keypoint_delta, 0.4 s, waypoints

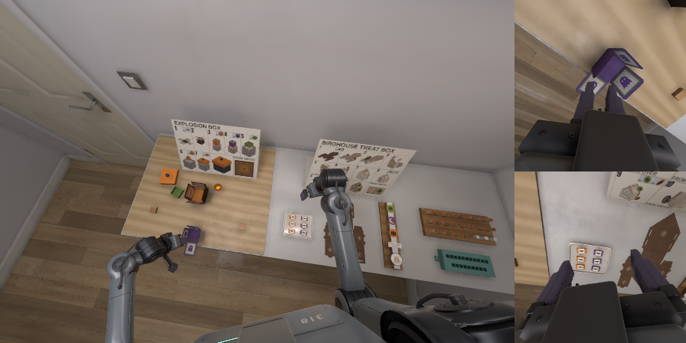R 247 787 198, 0 100 0, 98 0 20, 94. L -339 887 7, 13 98 13, 91 -17 37, 22. Base. Camera 989, 0 93 36, 100 0 0

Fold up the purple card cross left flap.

R500500500 L507511435482481564516496529 B500500500
